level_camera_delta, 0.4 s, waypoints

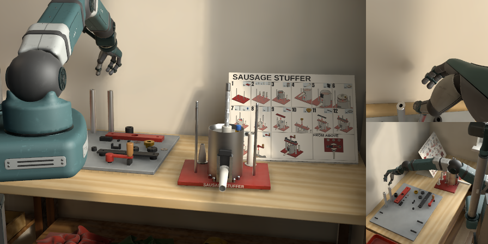R -282 293 1860, -40 86 30, 60 0 80, 40, tips 15 19 124, 24 75 125, 6 74 125. Base. Camera 1391, 0 25 97, 100 -1 0

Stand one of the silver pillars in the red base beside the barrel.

R455537515502497503501t500500500i500500500m500500500 B500500500
